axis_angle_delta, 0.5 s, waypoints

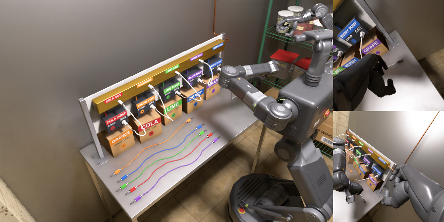R 341 -315 457, 21 43 -88, 79 46 41, 18, tips 17 24 106, 17 70 108, 6 44 74, -10 40 66, -21 39 59. L 369 -146 144, 0 -5 -100, -100 -8 0, 18, tips 17 -24 106, 17 -70 108, 6 -44 74, -10 -40 66, -21 -39 60. Base. Camera -330 1092 1103, 61 -46 -64, -65 -76 -6

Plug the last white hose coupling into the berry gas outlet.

right position: 0.0 0.7 0.2; rotation: -0.98 -0.09 0.19 0.3; gripper: 1.8; thumb: 0.0 0.0 0.0; index: 0.0 0.1 -0.1; middle: 0.0 0.0 0.0; ring: 0.0 0.0 0.0; little: 0.0 0.0 -0.1
left position: 0.1 0.5 0.1; rotation: -1.00 0.01 0.08 0.2; gripper: 1.8; thumb: 0.0 0.0 0.0; index: 0.0 0.0 0.0; middle: 0.0 0.0 0.0; ring: 0.0 0.0 0.0; little: 0.0 0.0 0.0
base: 0.0 -2.2 0.0
